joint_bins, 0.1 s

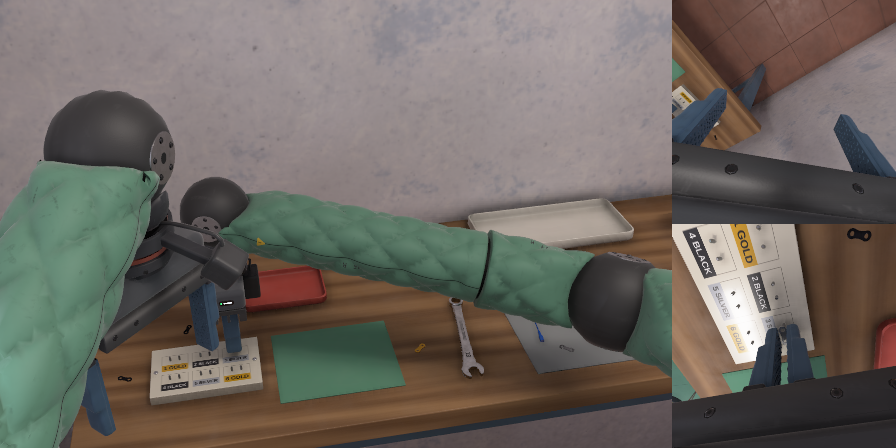R joints 72 29 -59 64 -115 101 -17, 1001 -283 798, 0 0 -100, 71 -71 0, 8. L joints 87 21 -63 92 87 -116 69, 795 1 1059, 0 0 -100, 0 100 0, 110. Torso joints 518. Camera 368 308 1515, 51 -68 -53, -81 -58 -4

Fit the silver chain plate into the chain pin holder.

128 128 128 127 128 128 128 19 128 128 128 128 128 128 128 255 128
